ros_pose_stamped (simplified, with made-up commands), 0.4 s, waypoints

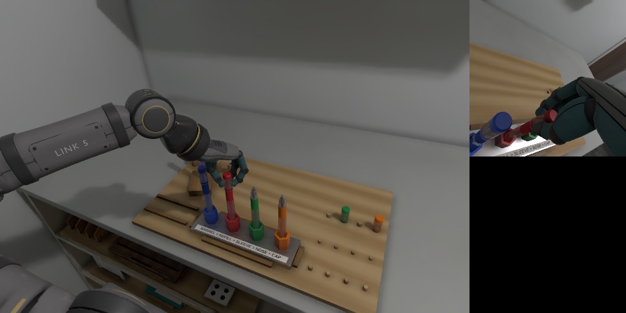R 400 35 967, 4 3 -100, 70 -71 1, 8, tips 12 28 104, 20 47 105, 4 50 105. Base. Camera 23 -215 1354, 69 42 -59, 46 -89 -9
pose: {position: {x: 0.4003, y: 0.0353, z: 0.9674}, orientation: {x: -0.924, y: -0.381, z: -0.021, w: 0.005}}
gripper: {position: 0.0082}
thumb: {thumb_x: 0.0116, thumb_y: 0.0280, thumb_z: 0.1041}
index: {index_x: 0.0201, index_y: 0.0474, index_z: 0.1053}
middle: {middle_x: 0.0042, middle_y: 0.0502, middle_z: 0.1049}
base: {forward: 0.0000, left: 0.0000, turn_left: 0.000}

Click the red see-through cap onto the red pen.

pose: {position: {x: 0.3998, y: 0.0351, z: 0.9737}, orientation: {x: -0.924, y: -0.381, z: -0.021, w: 0.005}}
gripper: {position: 0.0000}
thumb: {thumb_x: 0.0146, thumb_y: 0.0420, thumb_z: 0.0991}
index: {index_x: 0.0181, index_y: 0.0404, index_z: 0.1023}
middle: {middle_x: 0.0052, middle_y: 0.0432, middle_z: 0.1019}
